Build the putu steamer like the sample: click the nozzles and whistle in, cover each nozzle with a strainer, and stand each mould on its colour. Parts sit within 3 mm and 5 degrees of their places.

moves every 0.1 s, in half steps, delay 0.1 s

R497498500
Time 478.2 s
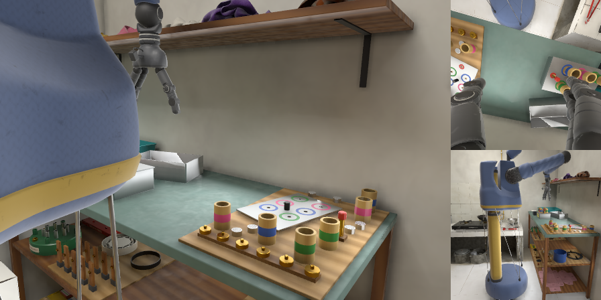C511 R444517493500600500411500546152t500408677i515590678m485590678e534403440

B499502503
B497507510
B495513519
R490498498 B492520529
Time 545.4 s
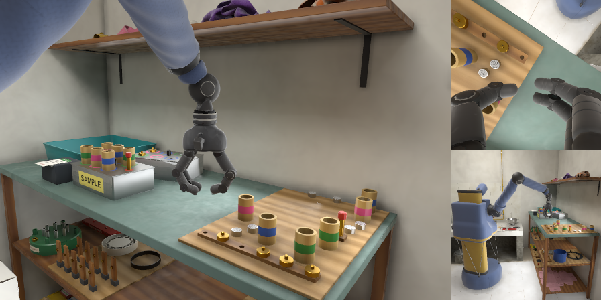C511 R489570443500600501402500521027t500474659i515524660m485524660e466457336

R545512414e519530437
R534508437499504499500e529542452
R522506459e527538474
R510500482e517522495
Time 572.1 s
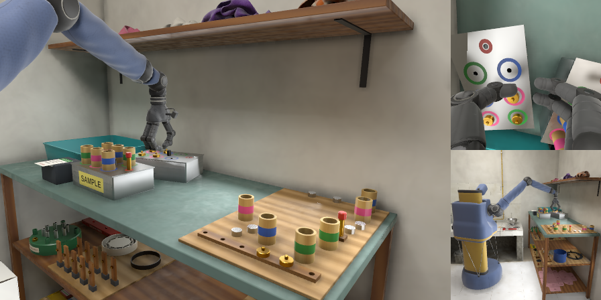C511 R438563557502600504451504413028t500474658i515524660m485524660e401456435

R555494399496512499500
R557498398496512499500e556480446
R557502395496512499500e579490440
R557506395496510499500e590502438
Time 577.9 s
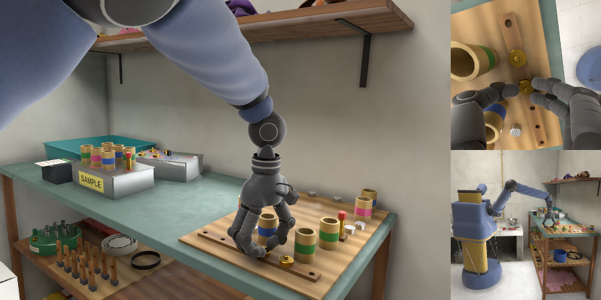C511 R521589407501600500416501445018t500478658i515519660m485518660e477476309

Rt500511494m500492496
Rt500513494i500490496m500490496
hold
Ri500489495m500490495
Rt500513493
Rm500489494
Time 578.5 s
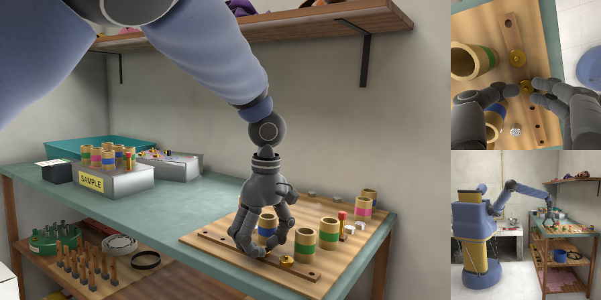C511 R521589407501600500416501445018t500478659i515519660m485519661e477476309

Ri500488494
R499496501t500514492m500488494
R499480501
R497460503500498500500i500487494e501500507
R490442515500496500500t500515491e498492516
R484434538500494500500t500516491i500486493m500487493e497482537
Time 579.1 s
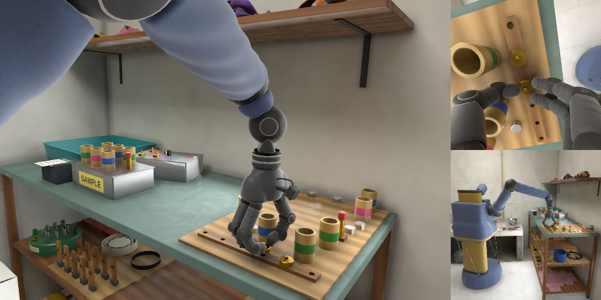C511 R521585408501600500417501445018t500478659i515519660m485519661e476475309

R472440569500490500500
R463454591500486500500
R457472603500486500500
R456486607500484500500
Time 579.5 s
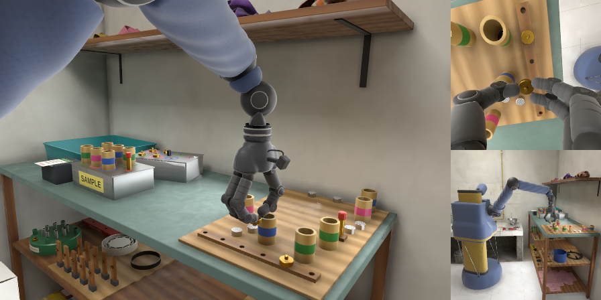C511 R516573420501600500421501439018t500478659i515519660m485519661e475470318

R457492608501484499500
R457492608501484499500
R456492607501484499500
R456494607503484500500
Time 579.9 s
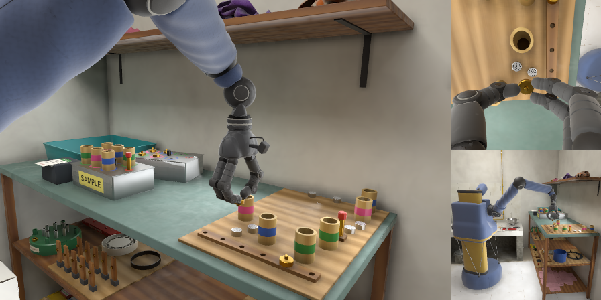C511 R508571443501600500428501430018t500478659i515519660m485519661e475468338

R457494605503484500500
R457494605503484500500
R459492604501484499500
R457492605501484499500
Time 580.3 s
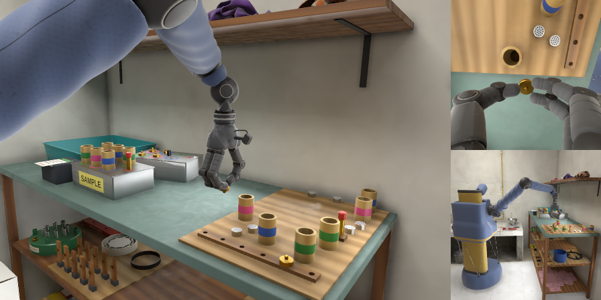C511 R499571466501600501437501422018t500478659i515519660m485518661e474468358

R456492607503482500500
R457494603503484500500
R462492598503484500500
R462492596503484500500e473520596
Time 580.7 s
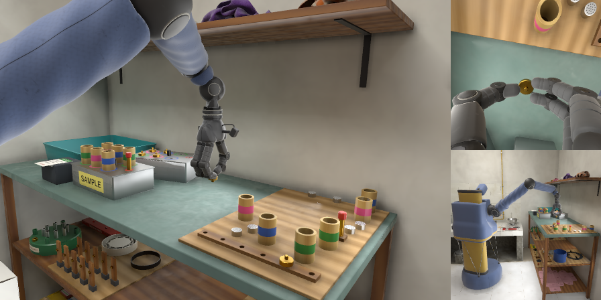C511 R490570489502600501447502415018t500478659i515519660m485518661e469469379

R463492591503486500500e479530590
R466494586503488500500e475526586
R468492582503488500500
R468492579503488500500
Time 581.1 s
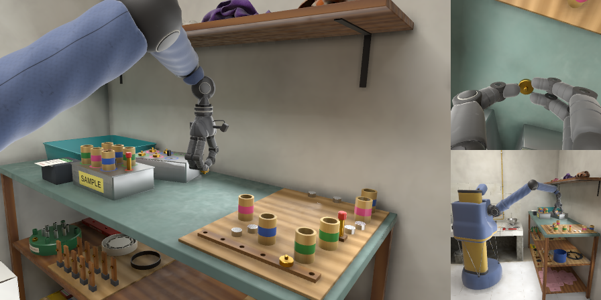C511 R482569510501600501457502410018t500478659i515519660m485518661e462472399

R468492576503488500500
R469492574503488500500
R470492576504488499500
R469492577504488499500
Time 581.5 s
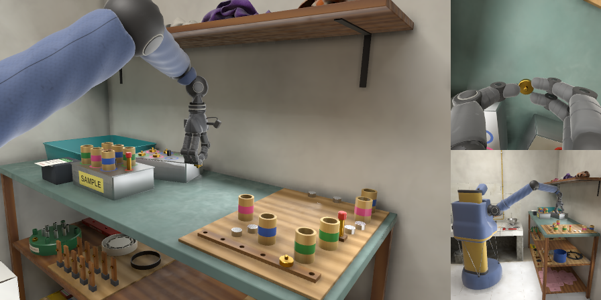C511 R476568527501600502465502406018t500478659i515519660m485518661e451472415

R469492574503488500500e428514581
R469492574503488500500e414508581
R469490577503488500500e410512579
R466490583503486500500e412522579
